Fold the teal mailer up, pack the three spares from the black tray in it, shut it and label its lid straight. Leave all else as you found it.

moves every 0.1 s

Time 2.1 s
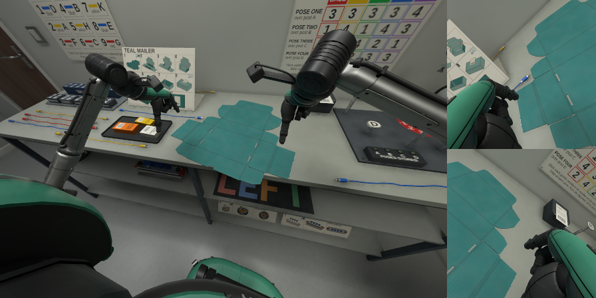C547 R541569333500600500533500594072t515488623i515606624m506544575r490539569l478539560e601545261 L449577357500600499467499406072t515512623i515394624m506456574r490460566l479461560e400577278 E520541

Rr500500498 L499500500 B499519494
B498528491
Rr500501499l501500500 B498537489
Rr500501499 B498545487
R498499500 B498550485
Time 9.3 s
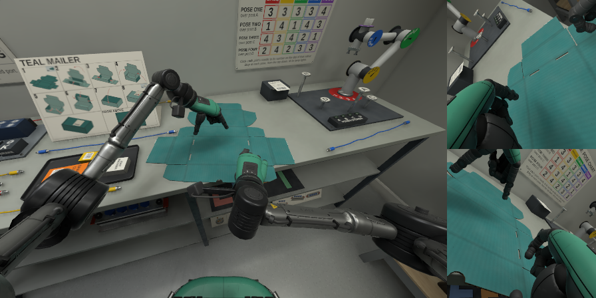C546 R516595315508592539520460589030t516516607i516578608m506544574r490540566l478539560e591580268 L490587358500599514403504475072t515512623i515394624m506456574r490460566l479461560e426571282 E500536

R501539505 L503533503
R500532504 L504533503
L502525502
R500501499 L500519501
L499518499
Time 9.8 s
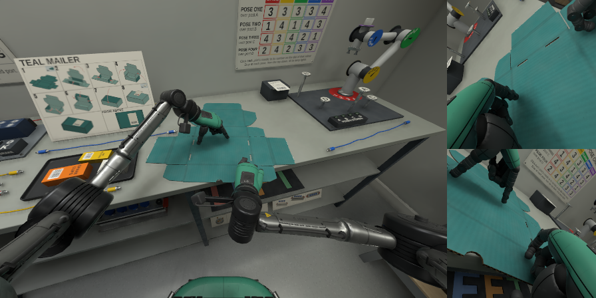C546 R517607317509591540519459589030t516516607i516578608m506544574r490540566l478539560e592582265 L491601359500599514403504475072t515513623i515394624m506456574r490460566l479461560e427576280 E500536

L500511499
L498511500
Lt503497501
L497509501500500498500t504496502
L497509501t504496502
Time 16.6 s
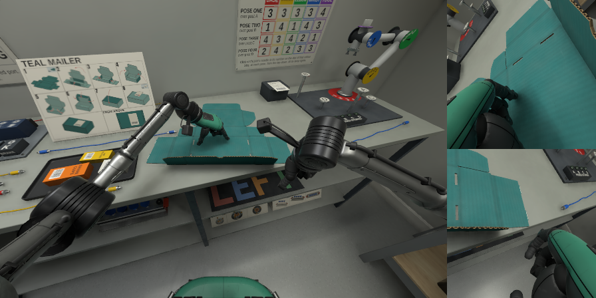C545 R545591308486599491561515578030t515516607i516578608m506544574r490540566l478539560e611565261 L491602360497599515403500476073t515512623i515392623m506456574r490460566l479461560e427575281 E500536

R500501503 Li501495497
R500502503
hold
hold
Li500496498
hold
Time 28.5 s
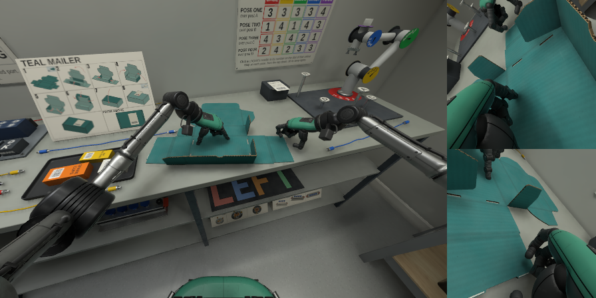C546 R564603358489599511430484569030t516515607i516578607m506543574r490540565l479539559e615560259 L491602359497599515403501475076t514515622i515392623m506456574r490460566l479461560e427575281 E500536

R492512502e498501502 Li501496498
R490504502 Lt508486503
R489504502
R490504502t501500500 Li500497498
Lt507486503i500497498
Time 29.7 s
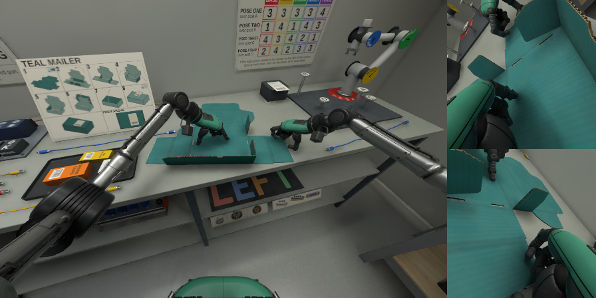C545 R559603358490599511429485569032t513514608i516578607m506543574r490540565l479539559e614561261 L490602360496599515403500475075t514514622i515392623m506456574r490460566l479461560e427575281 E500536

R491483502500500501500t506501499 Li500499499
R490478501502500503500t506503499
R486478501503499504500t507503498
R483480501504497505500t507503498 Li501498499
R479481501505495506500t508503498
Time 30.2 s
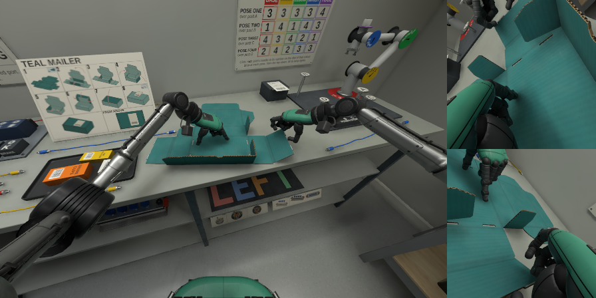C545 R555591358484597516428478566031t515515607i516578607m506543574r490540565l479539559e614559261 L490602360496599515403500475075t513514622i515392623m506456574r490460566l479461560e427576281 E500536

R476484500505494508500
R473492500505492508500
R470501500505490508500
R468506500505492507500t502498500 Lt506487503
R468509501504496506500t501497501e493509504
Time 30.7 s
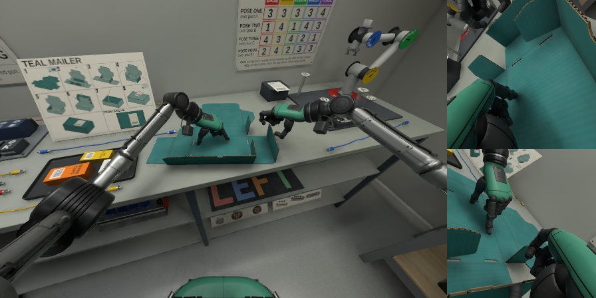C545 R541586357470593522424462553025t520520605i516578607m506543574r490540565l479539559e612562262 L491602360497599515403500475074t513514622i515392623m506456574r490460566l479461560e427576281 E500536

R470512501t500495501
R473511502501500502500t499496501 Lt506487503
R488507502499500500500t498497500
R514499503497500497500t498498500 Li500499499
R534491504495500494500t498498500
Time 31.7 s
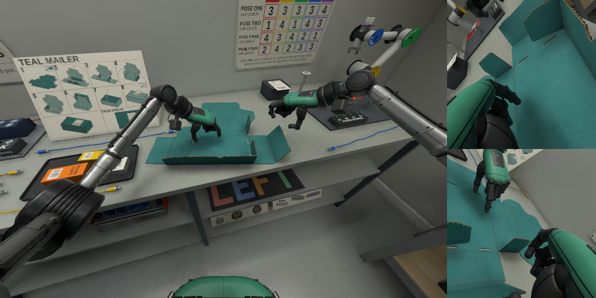C546 R551577356481597514419476553036t516512612i515583614m506543574r490540565l479539559e613556263 L483595358500599514404504472049t515495623i515406626m506456574r490460566l479461560e423575278 E500536

R485496498502494495500t499486515i499514515 L451481497499489495500t500490486i500511491
R481500499503492495500t498484510i501512508 L447494500498486494500t500491485i500512485
R481500500503492496500t500485503i501513500 L445503502498484494500t500493495i500510492
R481501500503493496500t501489499i501510498 L444505503498483494500t500488496i501513497m500500497r500500497l500499498
R481501499503493495500 L445505502498483495500t500499497i500501494m501500500r500500499l500499500
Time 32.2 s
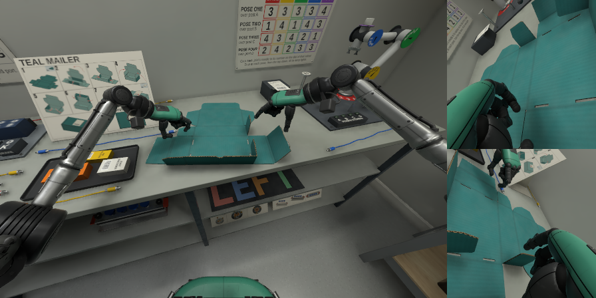C546 R542577356487598517411481541069t515490624i516604624m506543574r490540565l479539559e609556269 L455593358507599512416512447023t516480609i516426614m506456573r490460565l479461559e408576268 E500536

R481500498503492495500t500497499e493497509 L445504502498483495500t500498498i500502498m500500499r500500499l500500499
R482499499503492496500 L447509502498484495500t501492497i502508495m500500498r500499498l500500498
R482500499503492496500 L452517502498486496500t500503500i500497498m500500501r500500501l500500501
R486501499503494497500 L466518501499490497500m500500502
R493501499 L484511500t500508500
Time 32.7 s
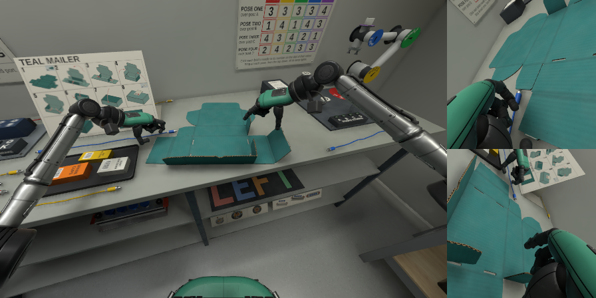C546 R534577356492597521405485529071t515488623i516605623m506543574r490540565l479539559e605555274 L433599359511599512432516429028t516483607i516422608m506456574r490460566l479461559e400578259 E500536

R499500500 L497503500500498500500
hold
hold
hold
hold
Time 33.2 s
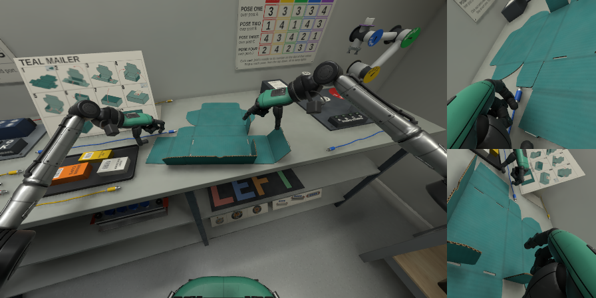C546 R533577356491597521405485529071t515488623i516605623m506543574r490540565l479539559e605555274 L432599359511599512432516428031t516484607i516421608m506456574r490460566l478461560e400578258 E500536

R500500499
R500500498
R501499497
hold
R500500499
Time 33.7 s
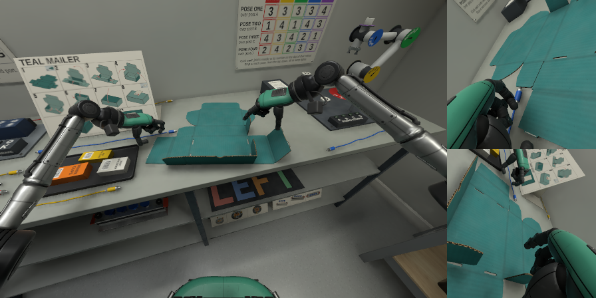C546 R533577355491597521405485529071t515488623i516605623m506543574r490540565l479539559e605555273 L433599359511599512432516428031t516484607i516421608m506456574r490460566l478461560e399578258 E500536

hold
hold
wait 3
R493500500501497498500 L500512500
R486500499502494496500 L501522500
R481499499503492495500 L508519499
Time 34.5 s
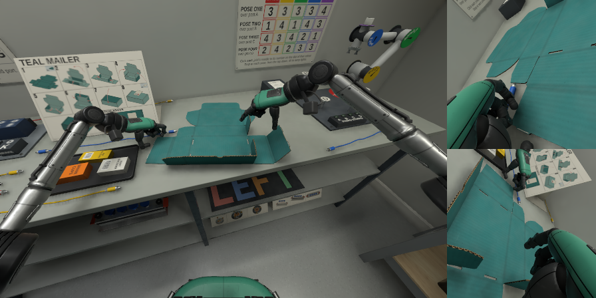C546 R530577355494597523403488523071t515488623i516605623m506543574r490540565l479539559e603555275 L433604359511599512432516428030t516484607i516421608m506456574r490460566l478461560e400579257 E500536

R481499499503492496500 L514507500
R481500499503493496500 L520505500
R482500500503493496500 L522505500
R482500500503492495500 L522504500
R482501500503492495500 L519501499
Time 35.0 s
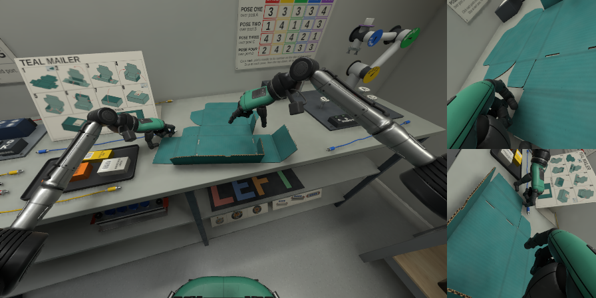C546 R520577355498596527401495509071t515488623i516605623m506543574r490540565l479539559e597555280 L442604359510599512432516428030t514484607i516421608m506456574r490460566l478461560e403581259 E500536

R482500500504493496500 L511484492t503501501
R483499499503493496500 L502465485499498499500
R489499498 L497461479498492499500
R496499499501498499500 L500472475497486499500t499500500
L504486475496482499500
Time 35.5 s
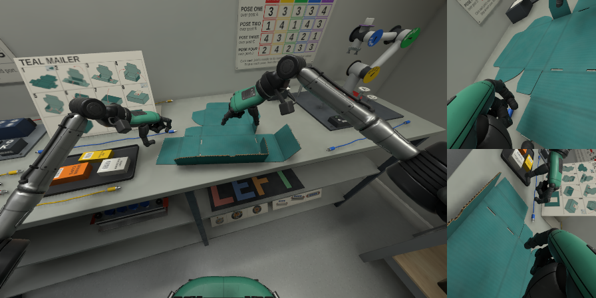C546 R515577355500595531400500501071t515488623i516605623m506543574r490540565l479539559e592554284 L444591350510599510443514419031t516485608i516421608m506456574r490460566l478461560e398579255 E500536

L505493478495481499500
L506498480495482499500
L505499480495482499500
L505500480495482499500
L506499480495481500500
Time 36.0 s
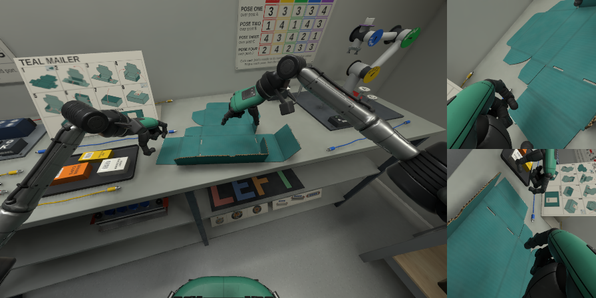C546 R515577355500595531400500501071t515488623i516605623m506543574r490540565l479539559e592554283 L446590339509599505474508404031t516485608i516421608m506456574r490460566l478461560e396581248 E500536

L506499480495481500500
L506499480495482499500
L506500480495482499500
L506499480495482500500
L505499480495482500500
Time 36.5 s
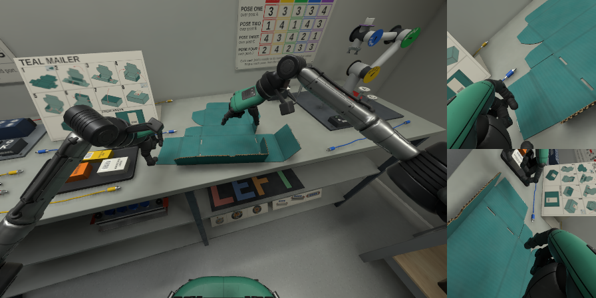C546 R515577355500595531400500501071t515488623i516605623m506543574r490540565l479539559e592554283 L449590328509600500507500400031t516485608i516421608m506456574r490460566l478461560e398583247 E500536

L505499481495482500500
L506500480494482500500
L506499480495481500500
L506499480495481499500
L507499481495482499500e500493512
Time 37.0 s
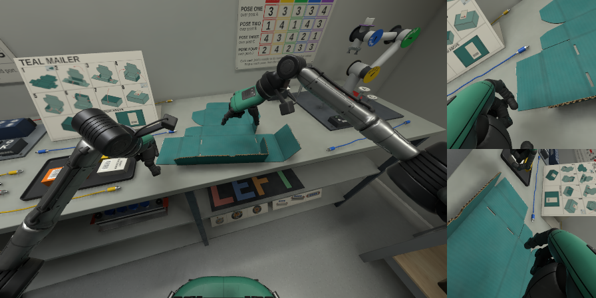C546 R515577355500595531400500501071t515488623i516605623m506543574r490540565l479539559e592554283 L452589318512599496540491409031t516485608i516421608m506456574r490460566l478461560e403586250 E500536

L509500480494483499500e477464519
L510501479494483500500e466443525
L517505478495484500500e476442529
L525508479496488499500e492453532
L519506487497493499500e500472522
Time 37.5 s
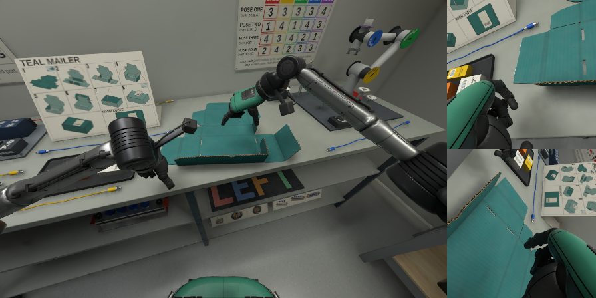C546 R515577355500595531400500501071t515488623i516605623m506543574r490540565l479539559e592554283 L461591308513599493562486423031t516485608i516421608m506456574r490460566l478461560e393564263 E500536

L507503495
L501500499498500500500
hold
L500500500
hold
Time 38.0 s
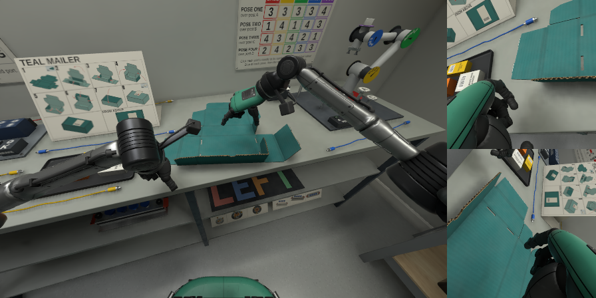C546 R515577355500595531400500501071t515488623i516605623m506543574r490540565l479539559e592554283 L462592307513599491563485424031t516485608i516421608m506456574r490460566l478461560e393562265 E500536

hold
hold
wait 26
R497520502
R495540505500499501500
R494550506500498501500e495517497
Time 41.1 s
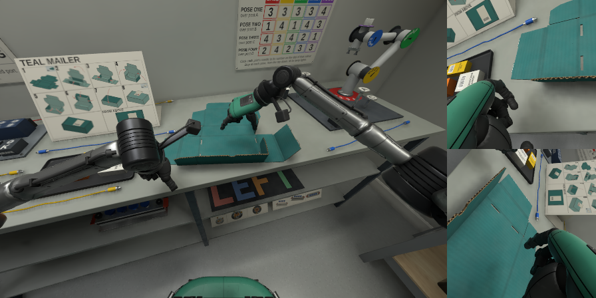C546 R514585356499595531400499500071t515488623i516605623m506543574r490540565l479539559e591557283 L462592307513599491563485424031t516485608i516421608m506456574r490460566l478461560e393562265 E500536

R496544505
R498535502500499500500
R499526500 L502501500502500500500
R499521500 L510513504508499500500e502498503
R500519500 L519527510515498499500e507504505
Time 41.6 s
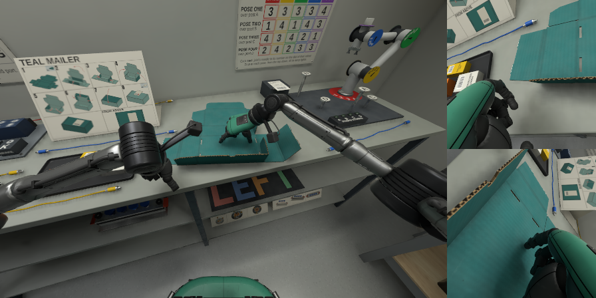C546 R512601358498595531400499499074t514486622i515605623m506543574r490540565l479539559e589563282 L464594308513599496563488424031t516485608i516421608m506456574r490460566l478461560e394562266 E500536

R502519500 L522531518517499499500e511511506
L519527525514502499500e511513505
Rt504504502 L511516536508506499500e506504504
Rt505504502 L504506541503509500500e500495503
Rt506505502i504501500 L502499537501514500500e496493500
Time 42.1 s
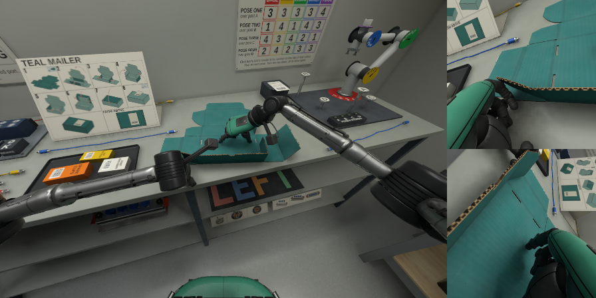C545 R512601358498595532400498499074t512486622i513605623m506543574r490540565l479539559e590563282 L471604323515598514558503419031t516485608i516421608m506456574r490460566l478461560e398564269 E500536

Rt506505502 L504497528500518500500e494495497
Rt507505502i505500500 L506496518499520501500i500501499
Rt507506502i505498501 L508494513499520503500
Rt508506502i505496502 L511493509499520503500
Rt508507503i505494503 L515491507499519504500
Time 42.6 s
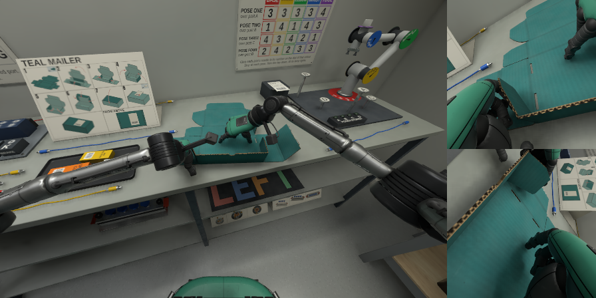C545 R512601358498595533400498499074t513485622i514606623m506543574r490540565l479539559e590563282 L475601331515599508528503404030t516485608i516422607m506456574r490460566l478461560e396561269 E500536

Ri505492503 L522487505499516505500
Rt508508503i505490503 L530485504499512506500t500498499i500502500
Rt508509503i505489503 L532489504499507505500t501492499i501508501
Ri505488504 L529494504t501489499i501512500e524499520
Rt508510503i504487504 L518498503i501512500
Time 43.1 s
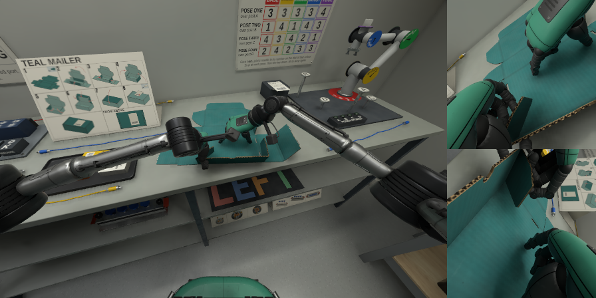C546 R512601358497594533400497499074t514485622i515605624m506543574r490540565l479539559e590563282 L488596332508600504509503400021t516479607i517430608m506456574r490460566l478461560e405560278 E500536

Rt508511504 L508499503t500502499i500499499
Lt500501499i500499499m500500498r500500498l500500499
Rt508512504 Lt501498499i501501498m500500497r500500497l501500497
Rt508513504 Lt501492498i501507497m500500497r500500497
Lt501491497i501507497m500500497r500500497l501499497
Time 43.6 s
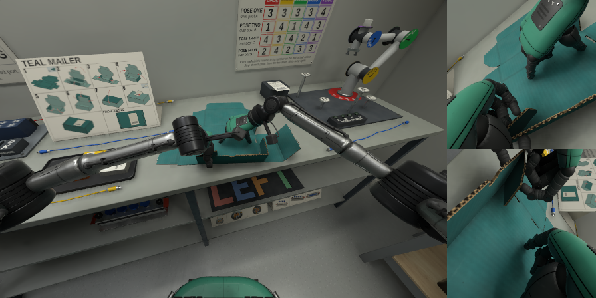C545 R512601358497594533400497499074t514485622i515604624m506543574r490540565l479539559e590563282 L490595332509600504510503401015t516476606i518435605m506456572r490460563l479461557e407560279 E500536

Rt509514504 Lt501489497i501509498m500500497r500500497
Lt502490497i501507499m500500497r500500497l500500498
Rt509515504 Lt502491498i501506500m500500497r500500497l500500498
Lt502490497i501505499m500500497r500499497l500500498
Rt509516505 L500501503t502489496i501505499m500500497l500499498
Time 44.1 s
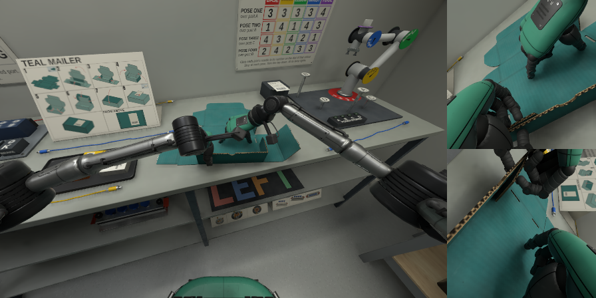C545 R512601358498594533400498499074t514485622i515605624m506543574r490540565l479539559e590563282 L490595332509600504509503400003t517469605i520446604m506455569r490459559l479460554e407560280 E500536

Lt501489496i500505499m500500497r500499498l500499498
Rt510515504 Lm500500497l500499498
Ri505487503 L500502504t501492497i500503499m500500498
Rt510515504 Lt501498498i501501499m500501500l500500501
L499503505t500501500i500500499m500501501r500500501
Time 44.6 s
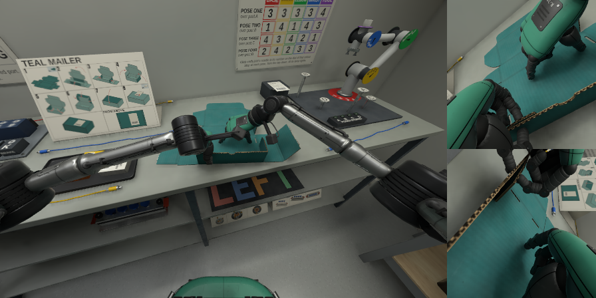C545 R512601358498594533400498499074t515486622i515605624m506543574r490540565l479539559e589563283 L490595332509600504509503400003t517467607i519446605m506452567r490459557l478459552e407560280 E500536

Lt500502500i500499499
L498504505t500503501i500498500
Ri504486504 Lt500503499i500497500m500501501
Lt499505500i499492501m500501501r500501501l500501501
Rt509514504 Lt499511499i498485502m500502504r500501504
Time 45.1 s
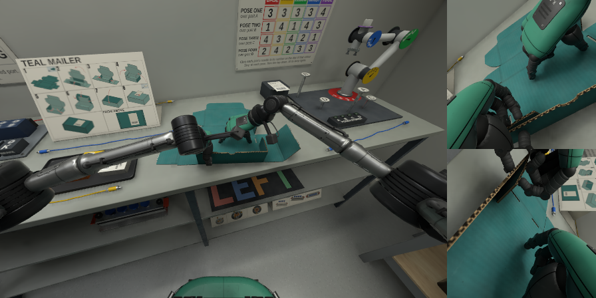C545 R512601358498594533400498499074t515486622i515605624m506543574r490540565l479539559e589563282 L489595332508600504510503401010t517473607i519442604m506454568r490459558l478459553e407560279 E500536

Lt496518501i497482503m500501504r500501504l501502504
Lt497515501i497486502m500501504r500501503l501501504
Lt499506501m500501504r500500502l500500503
Rt510514504 L501501503t501497499i499497500m500502504r500500502l500500502
L500502504t502495499i500498500m500502504r500500502l500500502
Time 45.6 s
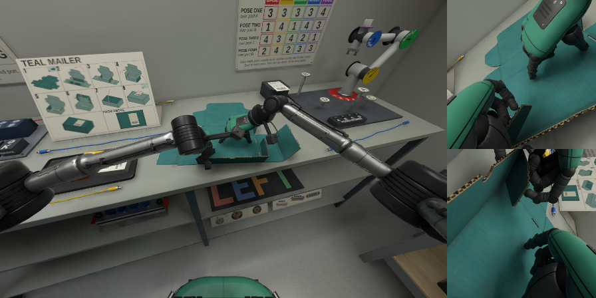C545 R512601358498594533400498499074t515486622i515605624m506543574r490540565l479539559e589563282 L489595332509600504510503401033t515488608i516423607m506456575r490460563l478460558e407560279 E500536

Lr500500502
L500502503
Lm500501501r500500501
Lm500500499
hold
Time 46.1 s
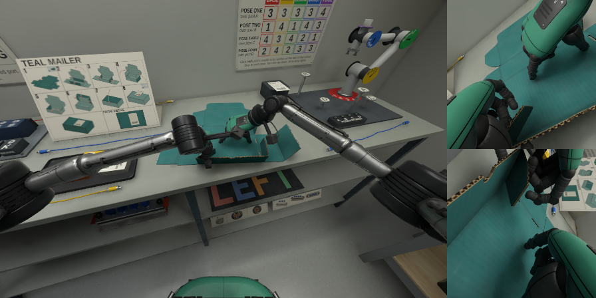C545 R512601358498594533400498499074t515486622i515605624m506543574r490540565l479539559e589563282 L489595333509600504510503401030t516485607i516421607m506458577r491460565l478461559e407560279 E500536

hold
hold
Lt500499499m500500499
L499501504
L495500507m500500499
L491497510m500500498
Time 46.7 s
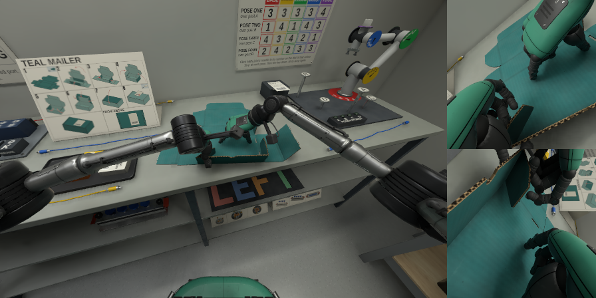C545 R512601358498594533400498499074t515486622i515605624m506543574r490540565l479539559e589563282 L488595334509600504510503401030t516484607i516421607m506457575r491460565l478461559e406560279 E500536

L489489510t499500500
L489482509
L491476507
L492474507500501500500
L490478515501507501500
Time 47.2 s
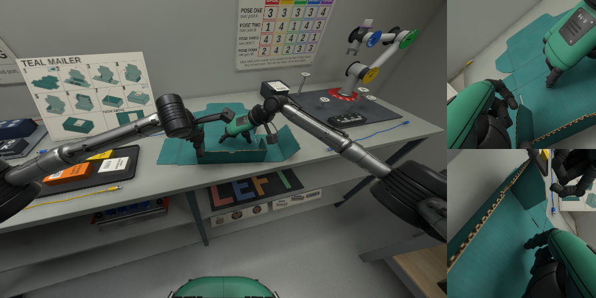C545 R512601358498594533400498499074t515486622i515605624m506543574r490540565l479539559e589563282 L483585337509600505509504401030t516484607i516421607m506457574r491460565l478461559e403556279 E500536

L487487525502512501500
Rt510515504 L485494532503516501500m500500501e488490493
L485498535504518501500
L485499535504518502500
L486500535504518502500
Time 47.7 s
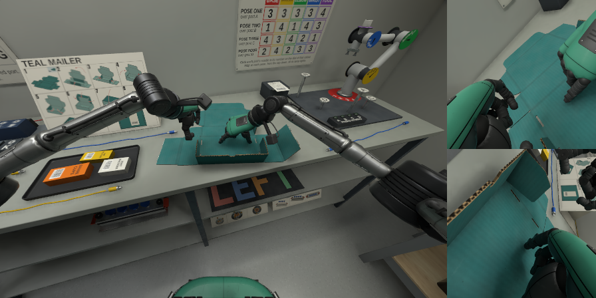C545 R512601358498594533400498499073t515486622i515605624m506543574r490540565l479539559e589563282 L476581351507599507481509402030t516484607i516421607m506457575r491460565l478461559e399552276 E500536

L485500536505518501500
L485501537505518501500
Rt509514504 L483505538504518501500
L481511539504516501500
L479524537503511501500
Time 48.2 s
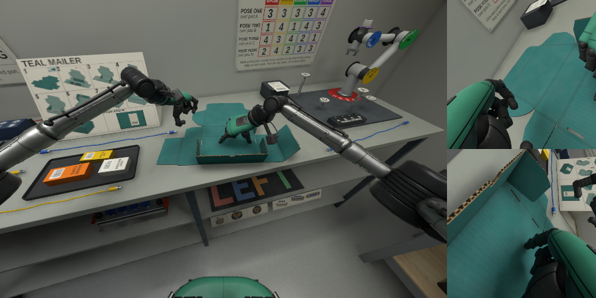C545 R512601358498594533400498499073t515486622i515605624m506543574r490540565l479539559e589563282 L467582369508599512451515414030t515484607i516421607m506457575r491460565l478461559e400552278 E500536

L479536533501505500500
L482545526500502500500
Rt508515504 L486549519e509513502
Ri503487504 L493544511
L499533505
